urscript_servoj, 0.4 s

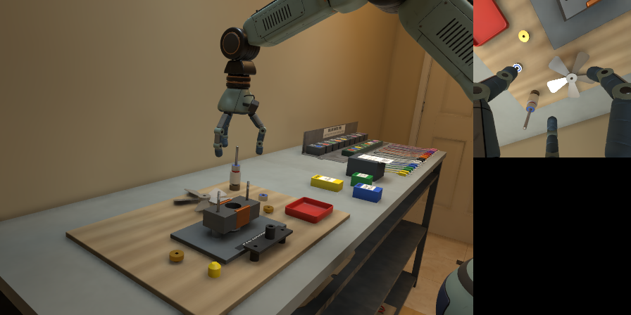R joints -1 33 75 -1 65 -31, 578 12 170, 0 -1 -100, 84 55 -1, 109, tips 0 -63 147, 54 32 147, -54 31 147. Torso joints 286. Base. Camera 44 697 353, 59 -77 -24, -78 -62 7
servoj([-0.0261, 0.5786, 1.3052, -0.0152, 1.1334, -0.5484])
rq_move(59)
set_thumb([0.000, -0.063, 0.147])
set_index([0.054, 0.032, 0.147])
set_middle([-0.054, 0.031, 0.147])
set_torso([0.286])
set_base([0.000, 0.000, 0.0000])

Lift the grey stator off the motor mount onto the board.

servoj([-0.2012, 0.4740, 1.5603, -0.0403, 0.9954, 0.0356])
rq_move(57)
set_index([0.055, 0.032, 0.147])
set_middle([-0.055, 0.032, 0.147])
